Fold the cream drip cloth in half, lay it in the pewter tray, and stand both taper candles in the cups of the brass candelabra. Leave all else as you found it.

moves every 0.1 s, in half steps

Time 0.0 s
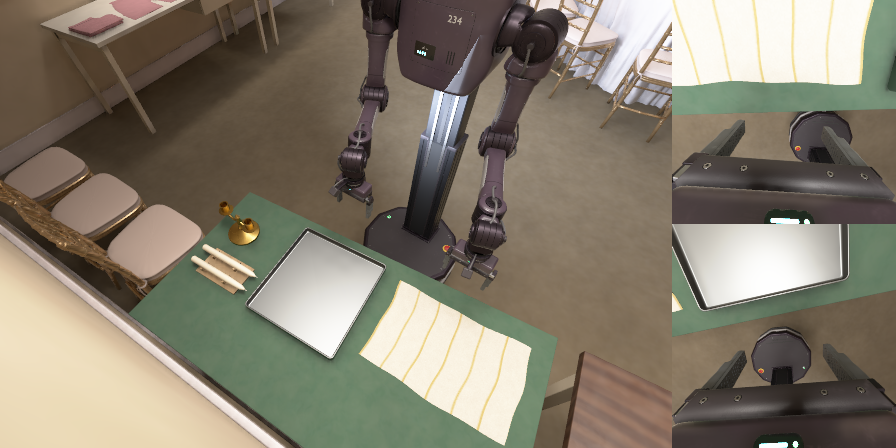C553 R505722435500600500421500562110e527674523 L585729371500600500421500562110e616674457

R500498502 L500498502
B502500503
B507500511
B514501522
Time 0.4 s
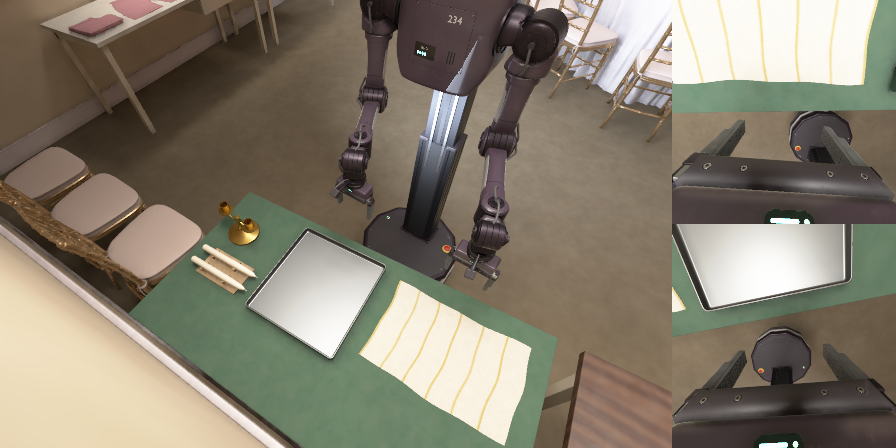C553 R506722432500600500420500560110e526674521 L587729370500600500420500560110e616674456

B522502534
B529503544
B534504552
R500500500 B539504560
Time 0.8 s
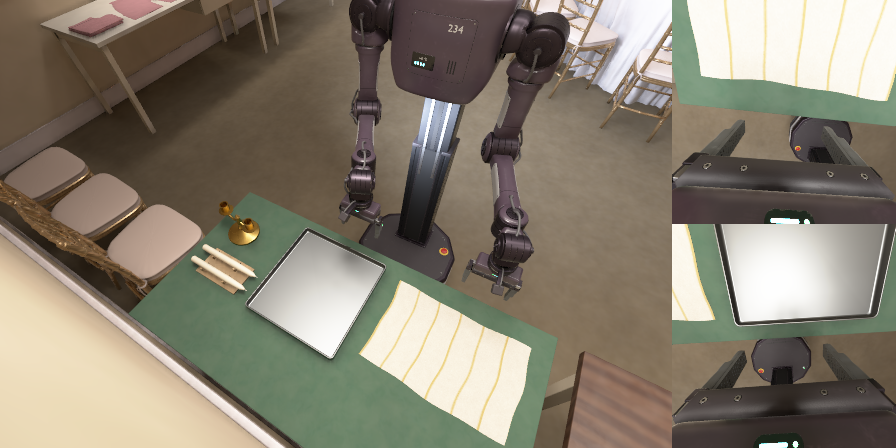C553 R511722409500600500412500548110e519673503 L600729359500600500412500548110e616674450

B543505567
B546506572
B548506575
B550506577
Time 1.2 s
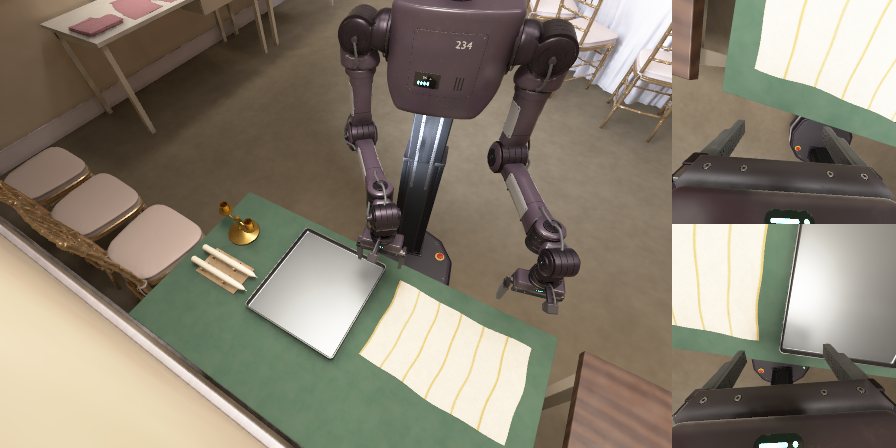C553 R525722377500600500404500527110e513673471 L624729349500600500404500527110e619674441

B550506577
B549506576
B546506572
B543506568
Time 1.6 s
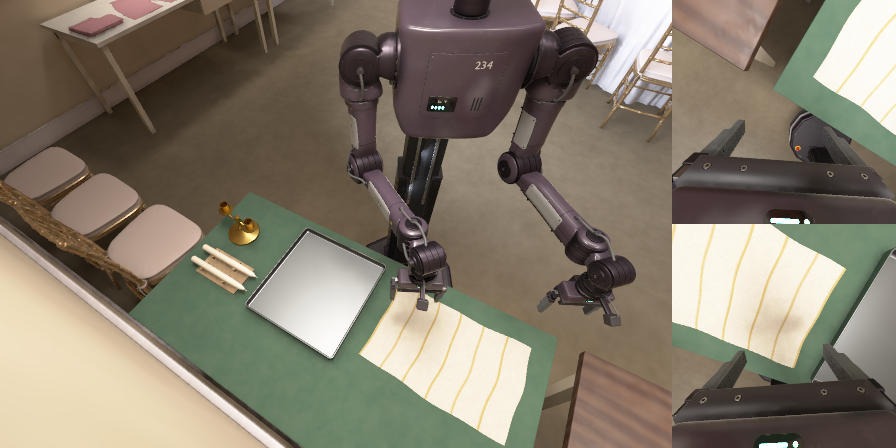C553 R547722348500600500400500505110e514674437 L650729343500600500400500505110e624674432

B539505561
B535504554
B529503545
B522502535
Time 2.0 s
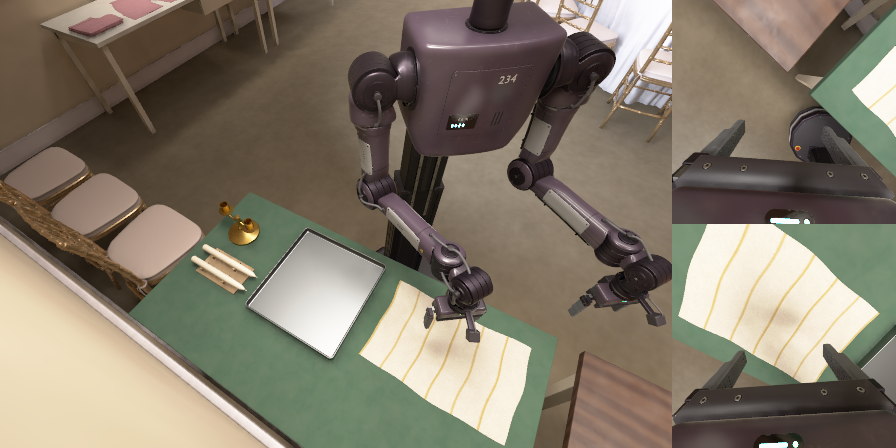C553 R567722332500600500401500489110e520674412 L669729343500600500401500489110e629674426

B515501524
B509500513
hold
hold
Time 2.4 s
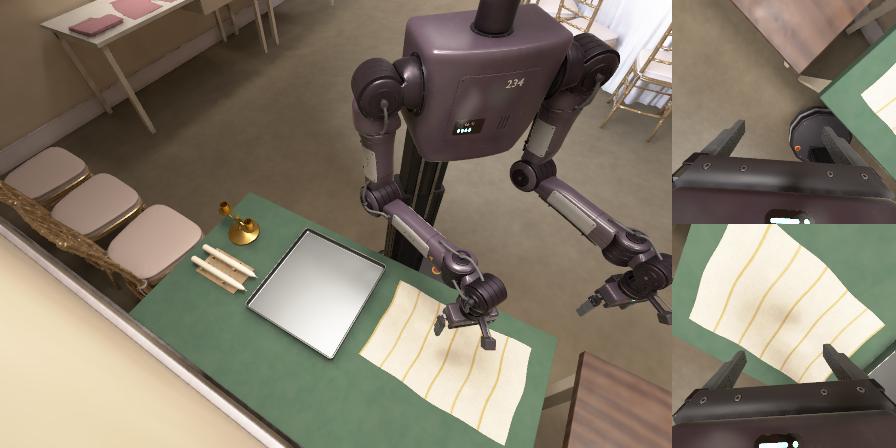C553 R571722329500600500401500486110e522674406 L672729343500600500401500486110e631674425

hold
hold
hold
hold
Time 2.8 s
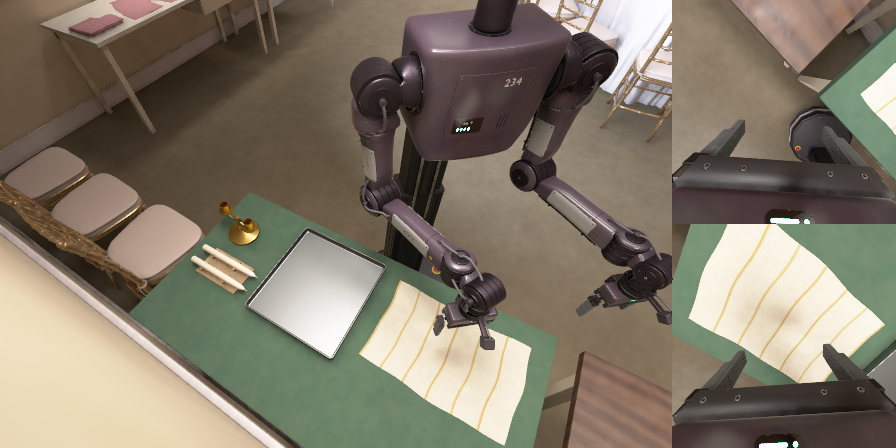C553 R571722329500600500401500486110e522674406 L672729343500600500401500486110e631674424

hold
hold
hold
hold
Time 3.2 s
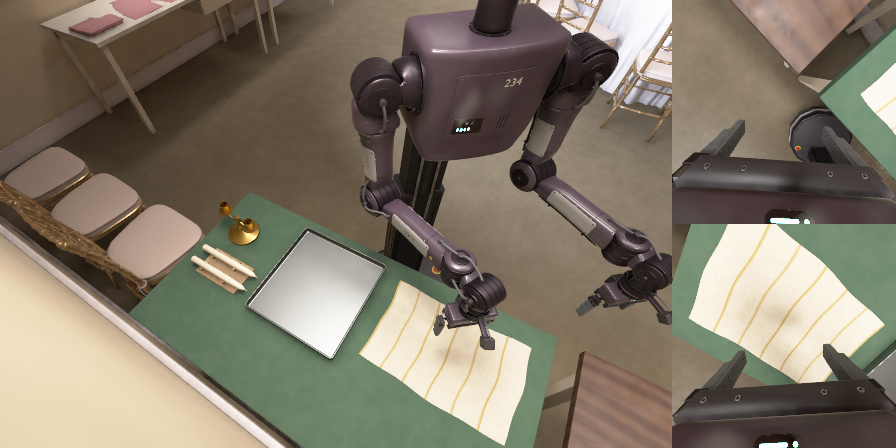C553 R571722329500600500401500486110e522674406 L672729343500600500401500486110e631674424

R494502493500506500460 L474498502500506500460
R490504484500512500460 L447500503500512500460
R484506475500518500460 L419500505500518500460
R478508468500522500500 L397500508500522500460
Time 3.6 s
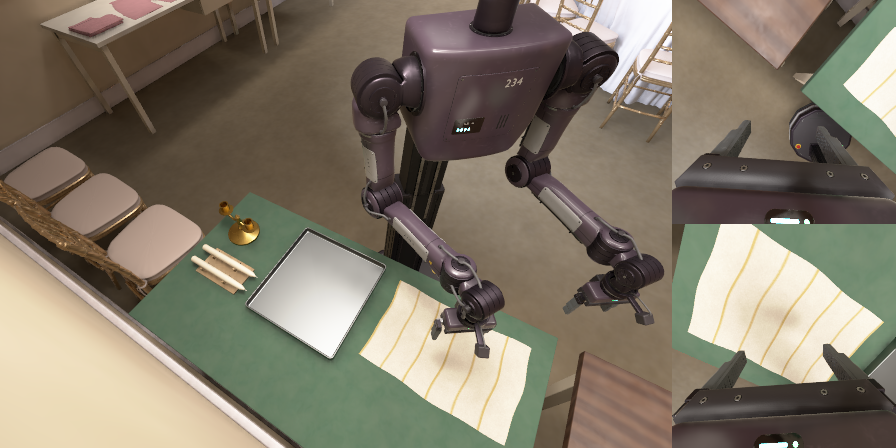C553 R568723325500600501400500496104e522673403 L659729344500600500400500496086e629674428

R477510464500526498500 L383502508500526500460
R477510462498526499460 L378502507500528500461
R477510462498526500460 L379502509500526500500
R476510461500528500470 L379502509500526500500
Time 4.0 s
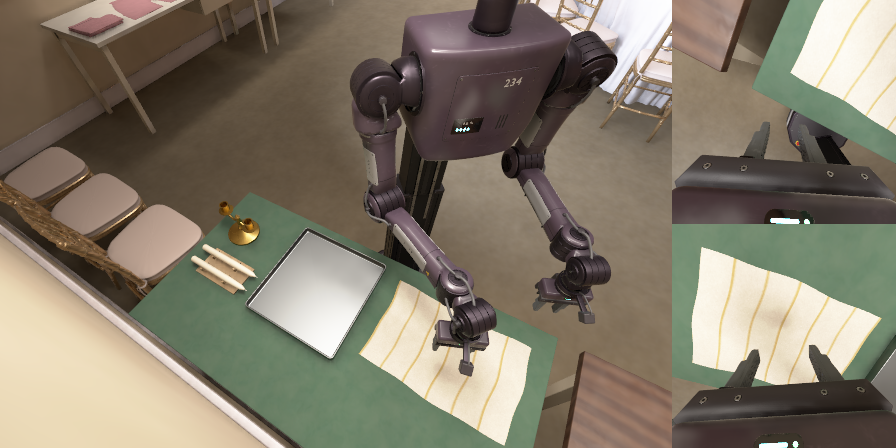C553 R563726316500600500401500517063e524672399 L632730345501600500401501517040e628674436

R478512460500528500500 L378502507500528500500
R478512462498528500500 L380502506500528502500
R477510462498528500500 L378502507500528502500
R477510462500526500500 L378500507498528500500
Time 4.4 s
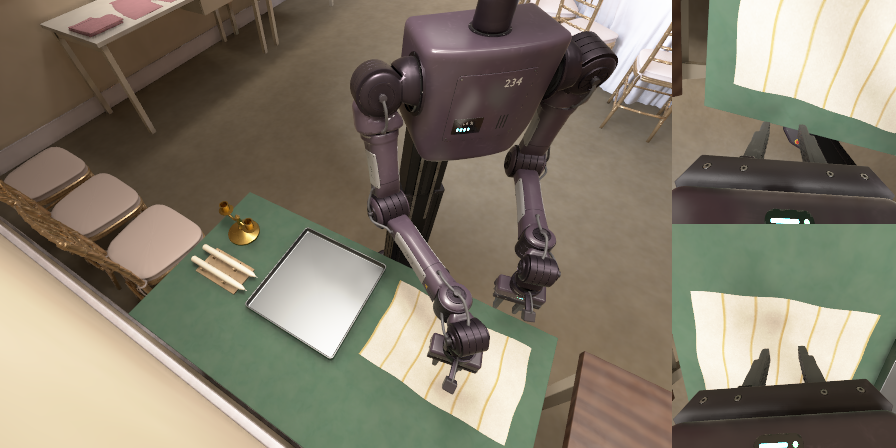C553 R558729307500600500407500538040e526670393 L605731347501600500407501537040e629674435

R479508464500524500500 L388500506498526500500
R482508469498522500500 L401502506500522502500
R487506479498518500500 L425500506500516502500
R490504486500512500500 L450498506500512502500
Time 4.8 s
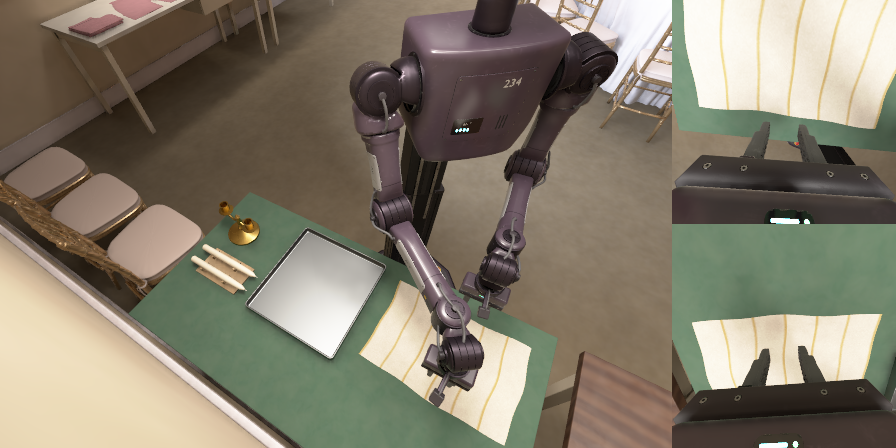C553 R555731301500600500414500551040e528668387 L586731348501600500414501551040e627674429

L474498504
hold
R501498504
hold
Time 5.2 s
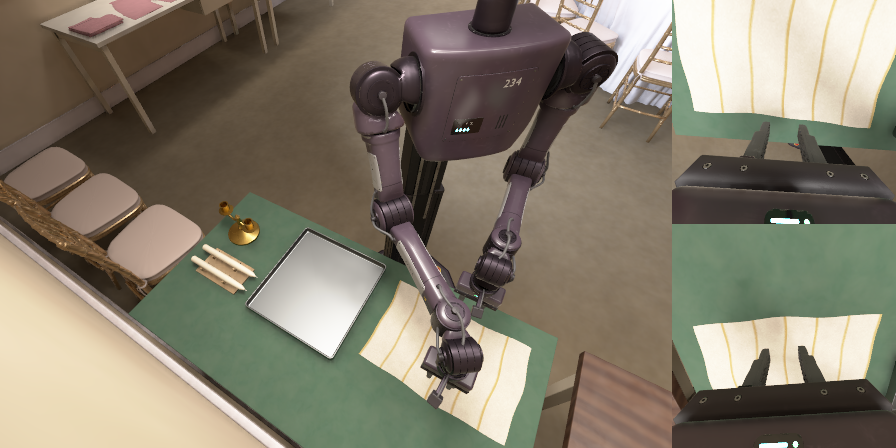C553 R555731300500600500415500552040e528668386 L584731348500600500415500552040e626674428

hold
hold
hold
R499498504
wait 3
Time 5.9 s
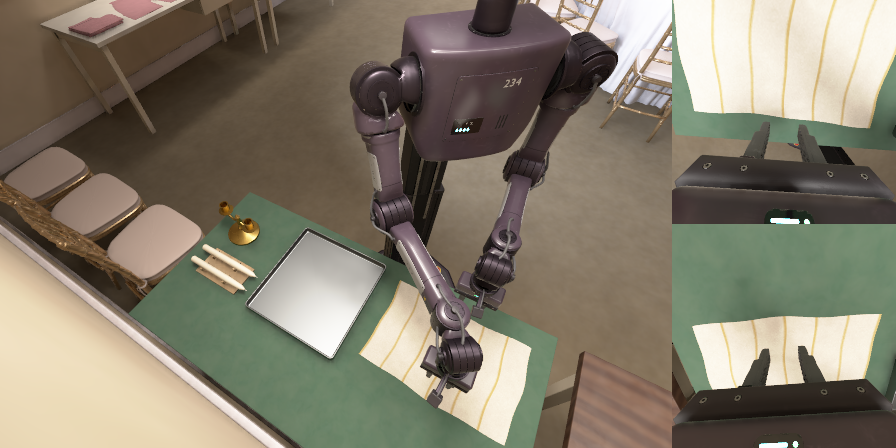C553 R554731300500600500415500552040e528668386 L584731348500600500415500552040e626674428

R496522501 L499524502
R494550499498502500500 L496552501
R491576498 L494576499500502500500
R489586498500502500500 L494586499
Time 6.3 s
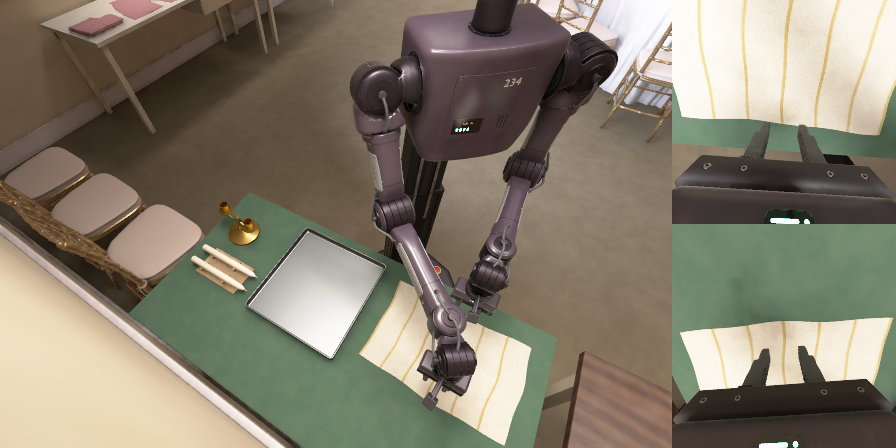C553 R553741300500600500415500553040e529667385 L583741348500600501415500553040e626674427

R494576499 L496576501498502500500
R498556500 L500556502
R500536502 L502538501
R501522504 L501524504
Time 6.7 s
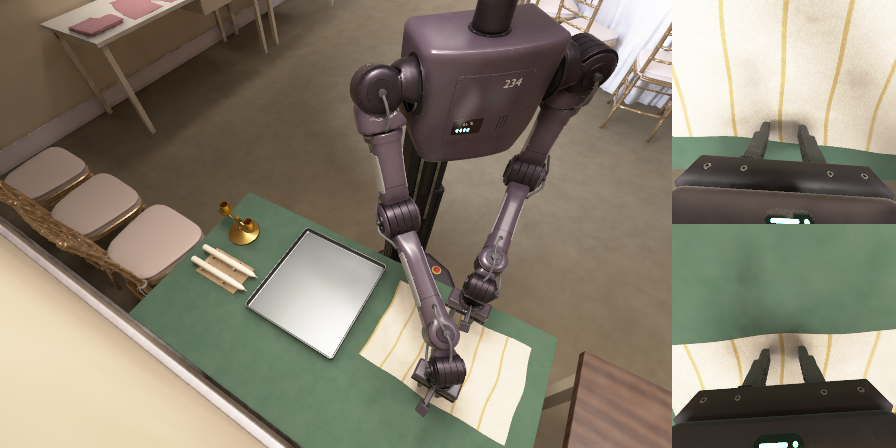C553 R552755299500600500415500553040e531664380 L583755347500600500416500554040e625674424

R501510504 L501510504
L500502502
hold
hold
R499502502500502500490 L500504502500500500490
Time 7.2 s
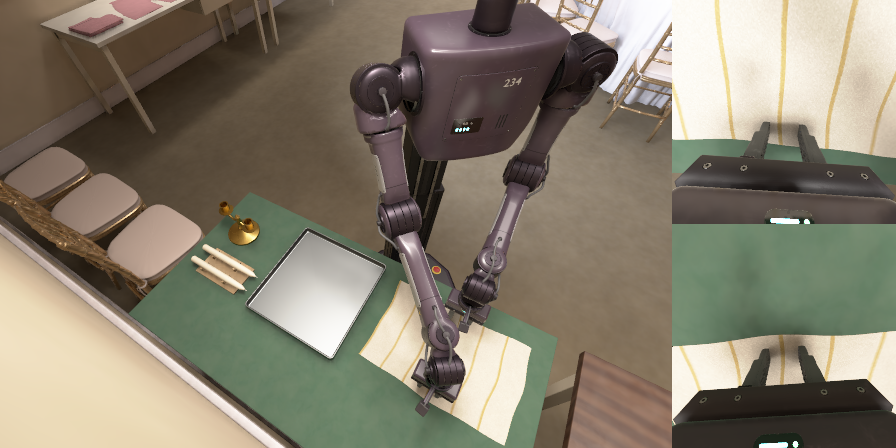C553 R552756299500600500415500553040e531664379 L583756347500600500416500554040e625674423

R499502502500502500490 L500504502500500500490
R499502502500500500490 L500504502500500500490
L500504502500500500490
L500504502500500500490
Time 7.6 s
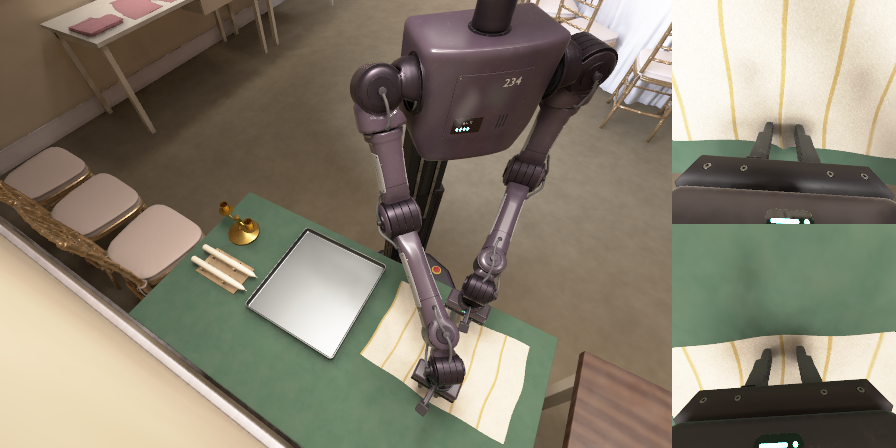C553 R552756299500600500416500554030e531663379 L583756347500600500416500554030e624674423

R499502502500498500490 L500504502500498500490
R499502502500500500490 L500504502500500500490
R499502504500500500490 L501504504500500500490
R501502504500500500490 L501504504500500500490
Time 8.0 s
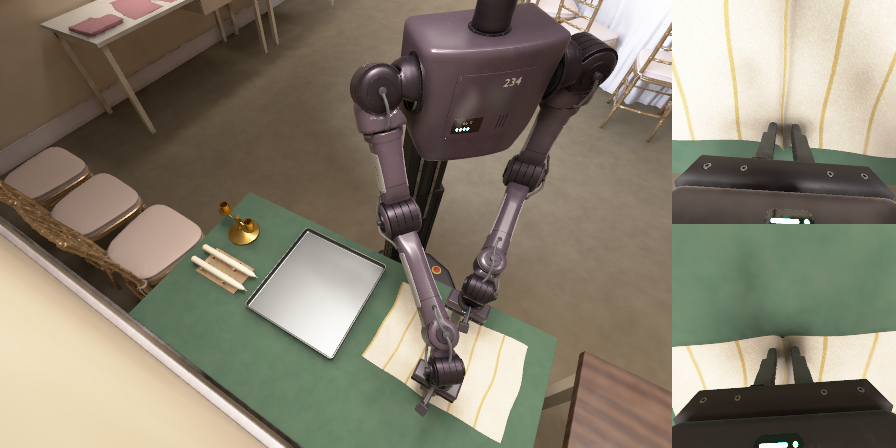C553 R552756299500600499415500553020e531664379 L583756347500600500415500553021e624674423

R501502504502502500490 L501504504500502500490
R501502504502500500490
R499502504500500500493 L503504503500500500495
R499502504500500500495 L503504503502498500495
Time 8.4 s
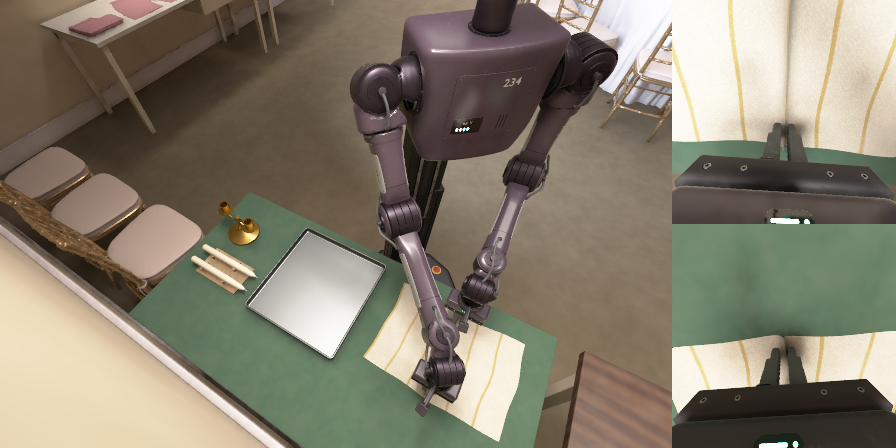C553 R552756299500600500416500554010e531663379 L583756347500600499416500554003e625674423

R499502504500500500495 L501504504502498500495
R499502504500500500495 L501504504500500500500
hold
hold
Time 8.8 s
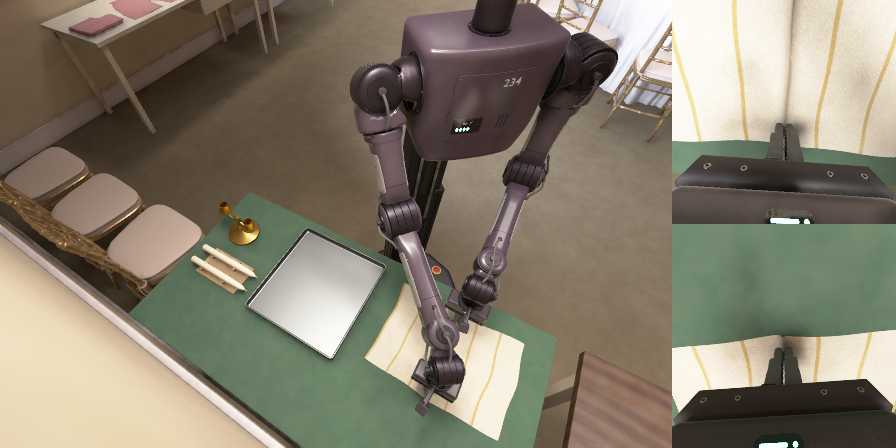C553 R552756299500600500416500554002e531664379 L583756347500600500415500553002e624674423

hold
hold
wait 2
R499482502 L501484504
R500460502 L501462504
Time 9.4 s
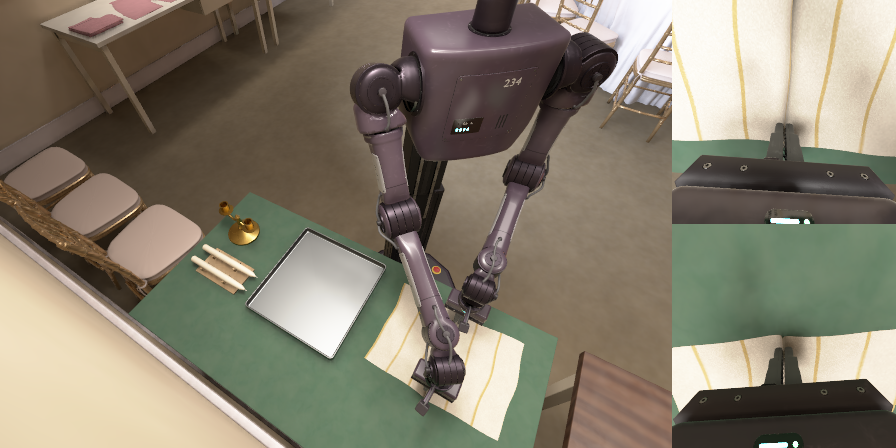C553 R552755299500600500416500554002e531664380 L583755347500600500415500553002e625674424

R502434501 L502434501498500500500
R504416501 L506418501496500501500
R508408498 L510410498492500502500
R511406493 L513408493490500502500
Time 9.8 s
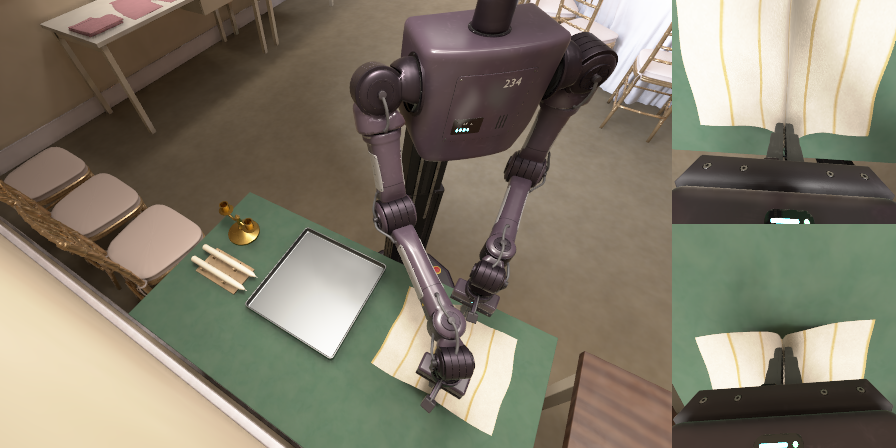C553 R553738299500600499416500554002e529667385 L584739347499600496415501553002e628674428

R516408488501500498500 L516408488486500503500
R517408486 L520410487485502506500
R520408487 L521410487483502506500
R520410489 L520410489483500506500
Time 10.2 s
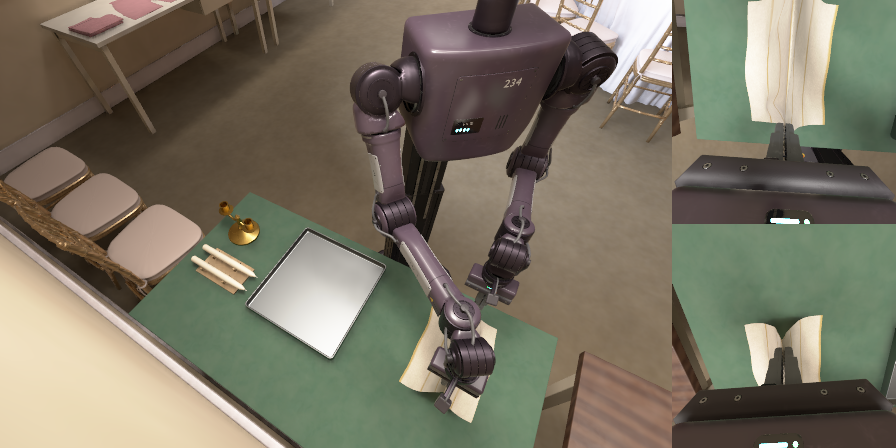C553 R557718296501600500416501554002e528666382 L588718344494599485416503554002e630674433

R518414489 L518414489483500506500
R514420488 L516422490484500504500
R510438491 L512440491488500503500
R509460494 L509460496492500502500
